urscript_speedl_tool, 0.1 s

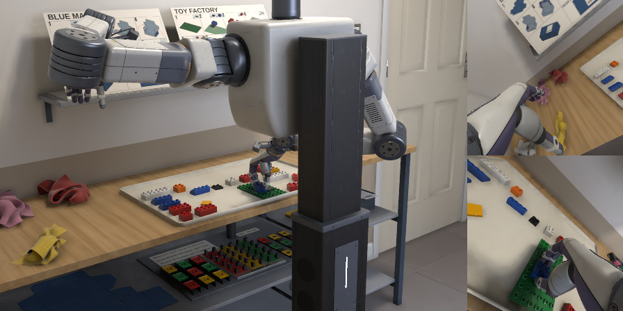R 76 623 1851, 0 100 2, -61 -2 79, 25, tips 15 25 124, 23 66 125, 6 66 125, -10 43 56, -22 42 51. L -375 261 1497, 0 100 0, 59 0 -81, 96, tips 15 12 123, 21 -106 124, 4 -106 125, -13 -107 122, -28 -104 102. Base. Camera 658, -1 27 96, 100 3 0

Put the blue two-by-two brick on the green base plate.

speedl(in_tool([-0.002, -0.003, 0.021, 0.00, 0.00, 0.00]), a=5) # right
rq_move(227) # right
set_thumb([0.000, 0.000, 0.000]) # right
set_index([0.000, 0.000, 0.000]) # right
set_middle([0.000, 0.000, 0.000]) # right
set_ring([0.000, 0.000, 0.000]) # right
set_little([0.000, 0.000, 0.000]) # right
speedl(in_tool([0.000, 0.000, 0.000, 0.00, 0.00, 0.00]), a=5) # left
rq_move(0) # left
set_thumb([0.000, 0.000, 0.000]) # left
set_index([0.000, 0.000, 0.000]) # left
set_middle([0.000, 0.000, 0.000]) # left
set_ring([0.000, 0.000, 0.000]) # left
set_little([0.000, 0.000, 0.000]) # left
set_base([0.000, 0.000, 0.00])
